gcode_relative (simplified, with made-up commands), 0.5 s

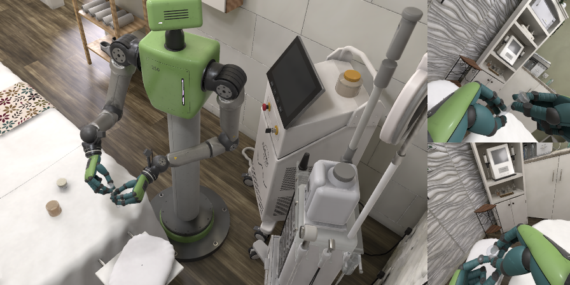R 492 -54 953, 7 77 -64, 100 -9 1, 3, tips 15 37 125, 25 55 126, 6 56 125, -10 43 56, -22 42 51. L 493 -40 909, 65 -74 -18, -76 -64 -8, 5, tips 15 -36 124, 24 -56 126, 7 -57 126, -9 -40 60, -20 -39 54. Camera 1103 603 2124, -63 -26 -74, -41 91 4

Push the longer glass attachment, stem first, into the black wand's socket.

T1 G91 G1 X0.0 Y0.0 Z0.0 A0.0 B0.0 C0.0 S11.8
T1 M100 (thumb) -1.5 -13.6 1.9
T1 M100 (index) -0.2 9.8 1.1
T1 M100 (middle) 0.3 8.3 1.4
T2 G91 G1 X0.0 Y0.0 Z0.0 A0.0 B0.0 C0.0 S0.0
T2 M100 (ring) -0.8 -0.8 -2.1
T2 M100 (little) -0.9 -1.1 -2.9
